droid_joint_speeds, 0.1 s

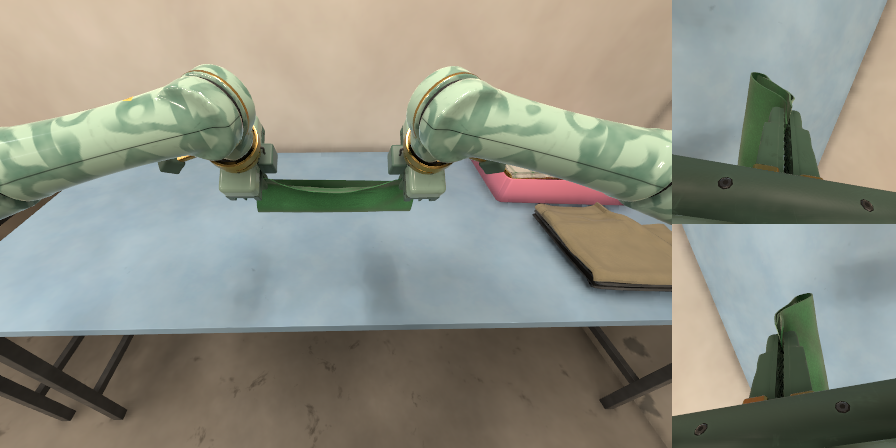R joints 98 33 -80 109 91 -110 18, 576 -123 278, 62 -2 -79, -79 -1 -62, 3. L joints 98 35 -80 109 92 -108 17, 576 132 278, 61 1 -79, 79 0 61, 3. Torso joints 309. Base. Head 0 42. Camera 161 0 552, 74 0 -67, 0 -100 0

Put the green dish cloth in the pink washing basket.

[0.00, -0.01, 0.00, 0.00, 0.00, -0.01, 0.01, 1.00, 0.00, 0.01, 0.00, 0.01, 0.00, 0.01, -0.01, 1.00, 0.000, 0.075, -0.174, 0.01, 0.00, 0.00]
